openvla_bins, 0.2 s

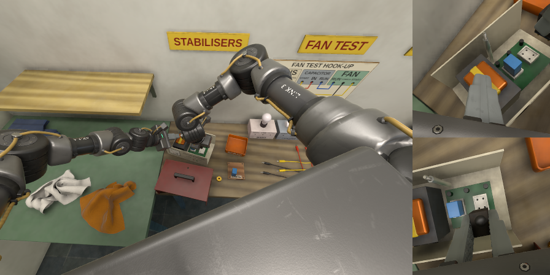R -25 28 777, 10 25 96, 95 26 -17, 19. L -146 -5 800, 58 -6 81, 33 93 -16, 0. Base. Head -22 56. Camera 792, 0 -55 -83

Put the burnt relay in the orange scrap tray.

152 117 125 128 127 126 1 122 129 108 125 124 123 93 128 128 128 128 128
